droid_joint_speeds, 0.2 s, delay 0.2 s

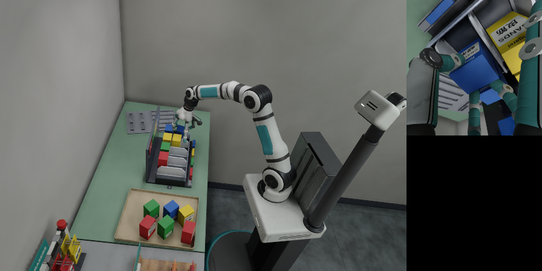R joints 56 32 90 10 51 -50, 435 -494 154, 19 -4 -98, 96 -21 19, 49, tips 0 -35 147, 102 -33 138, 19 25 147, -18 25 147, -101 -33 139. Torso joints 683. Base. Camera 654 774 1228, -21 -73 -65, -98 16 13

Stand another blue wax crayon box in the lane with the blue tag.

[0.02, -0.05, 0.08, 0.08, -0.09, -0.10, 0.65, 0.000, -0.013, 0.000, 0.000, 0.000, 0.000, 0.007, 0.012, 0.000, -0.005, 0.009, 0.003, 0.000, 0.000, 0.000, 0.000, 0.000, 0.000, 0.00]
